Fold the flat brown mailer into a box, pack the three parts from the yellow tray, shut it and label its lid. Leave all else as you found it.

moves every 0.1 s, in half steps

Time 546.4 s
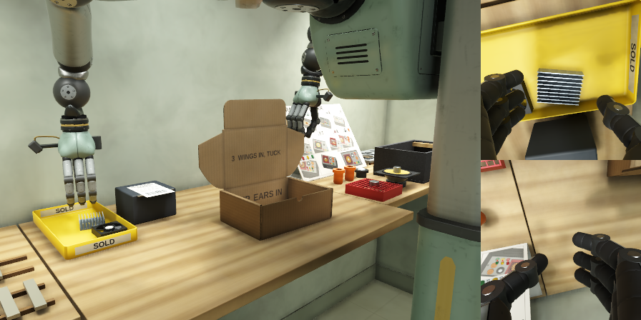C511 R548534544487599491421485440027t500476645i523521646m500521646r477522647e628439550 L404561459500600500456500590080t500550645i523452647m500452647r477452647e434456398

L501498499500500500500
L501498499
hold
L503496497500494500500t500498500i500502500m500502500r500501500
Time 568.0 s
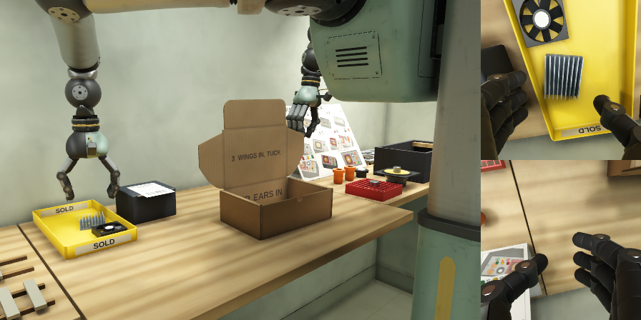C511 R548534544487599491421485440027t500476645i523521646m500521646r477522647e628439550 L409561461500600500410500457073t500546645i523455647m500455647r477455647e434461397

hold
L501496499500500500500
hold
L501496499500506500500t500502500i500498500m500499500r500499500
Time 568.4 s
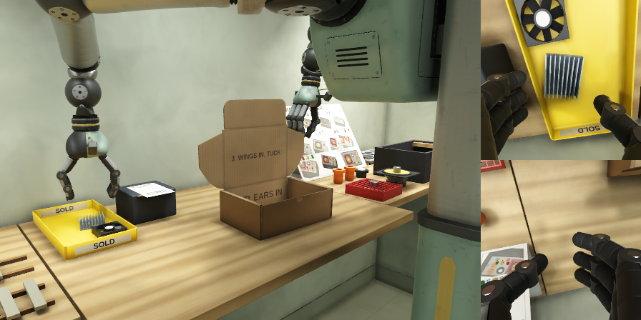C511 R548534544487599491421485440027t500476645i523521646m500521646r477522647e628439550 L409561461500600500410500457073t500546645i523455647m500455647r477455647e434461397

L499492499500536500500t500504500i500496500m500496500r500496500
L494488497500566500500
L493486495500580500500i500498500
L495490494500584500500m500499500r500499500
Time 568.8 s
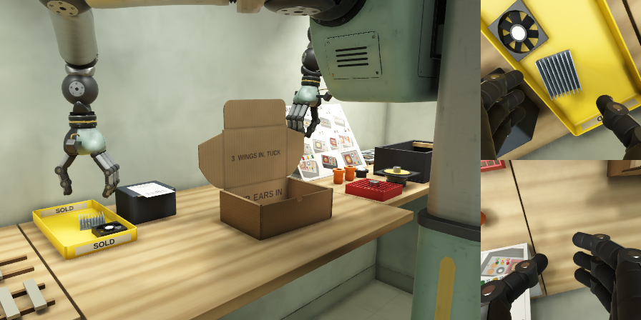C511 R548534544487599491421485440027t500476645i523521646m500521646r477522647e628439550 L408559461500600500400500504080t500549645i523452647m500452647r477452647e434459397

L493492495501584501500e500480506
L495496494500584500500
L493498495499582501500
L492504497499584501500
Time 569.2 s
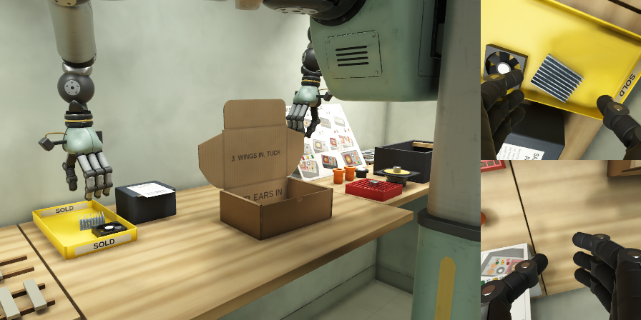C511 R548534544487599491421485440027t500476645i523521646m500521646r477522647e628439550 L406558460500600500417500556080t500550645i523452647m500452647r477452647e434456398

L490508495500584500500
L490512492500580500500
L495508494501550501500
hold
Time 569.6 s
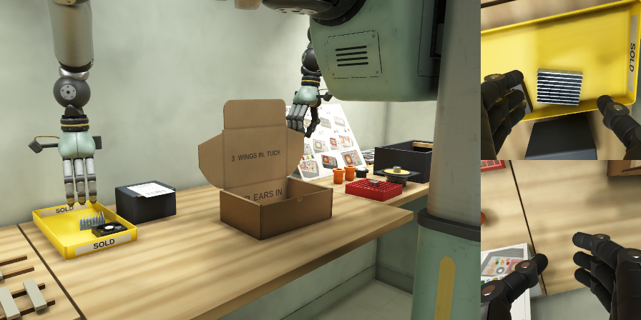C511 R548534544487599491421485440027t500476645i523521646m500521646r477522647e628439550 L404561459500600500457500590080t500550645i523452647m500452647r477452647e434455399

hold
L501498499500500500500
hold
hold
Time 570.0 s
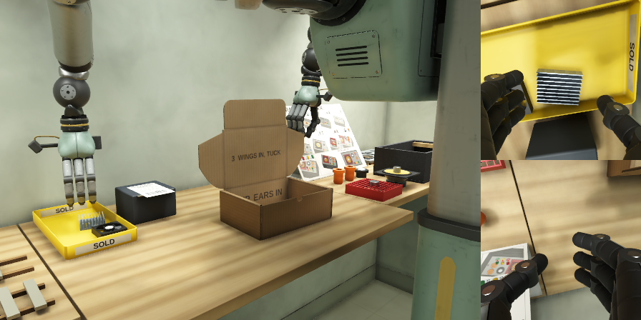C511 R548534544487599491421485440027t500476645i523521646m500521646r477522647e628439550 L404561459500600500457500590080t500550645i523452647m500452647r477452647e434455399

L506492500500464500500t500498500i500502500m500501500r500501500
L508486500500430500500t500497500i500501500
L510486502500416500500t500489500i500505500m500505500r500505500
L511490501500416500500t500498500i500502500m500503500r500503500e499504501
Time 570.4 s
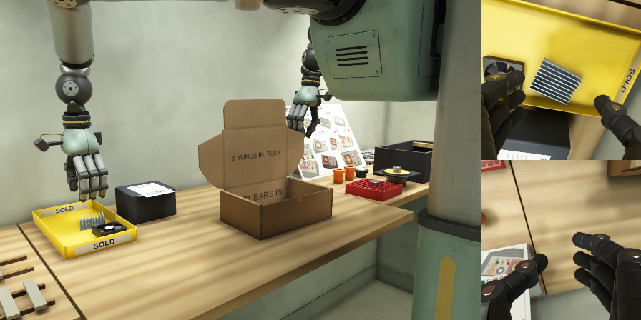C511 R548534544487599491421485440027t500476645i523521646m500521646r477522647e628439550 L405559460500600500419500559073t500545645i523454647m500454647r477454647e434456398

L510492502500416500500t500495500i500504500m500503500r500503500
L508494503501416499500t500503500i500500499m500501500r500501500
L511500503501416499500i500499500
L513504502500416500500i500499500
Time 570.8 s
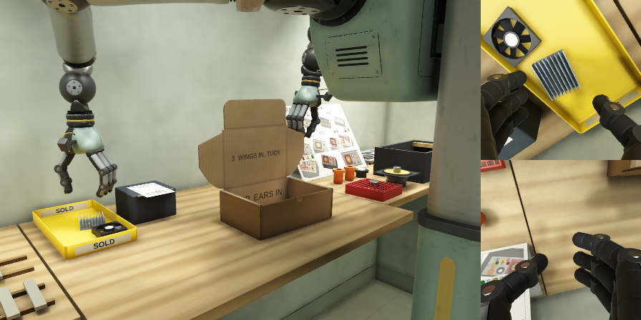C511 R548534544487599491421485440027t500476645i523521646m500521646r477522647e628439550 L407558460500600500400500501073t500545645i523455646m500455647r477455647e434458397

L514510503500416500500
L513514502500422500500
L508510500500450500500
L503502500
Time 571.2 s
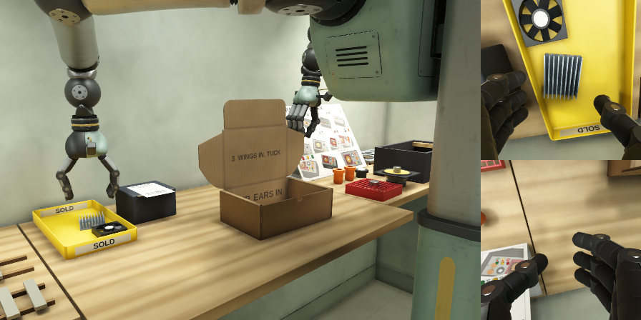C511 R548534544487599491421485440027t500476645i523521646m500521646r477522647e628439550 L409561461500600500409500458073t500546645i523455646m500455647r477455647e434462397

hold
hold
L499492499500534500500t500502500i500499500m500498500r500498500e500486506
Re494500500 L496486496500570500500t500504500i500497500m500496500r500496500
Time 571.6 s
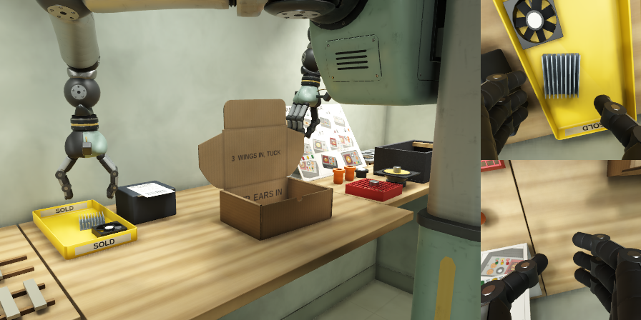C511 R548534544487599491421484440027t500476645i523521646m500521646r477522647e628440550 L408561461500600500406500466074t500546645i523455646m500455647r477455647e434461397

L496484496500582500500e500484506
L494486497500584500500e498488507
L495496491499584501500
L493492498501586501500i500499500
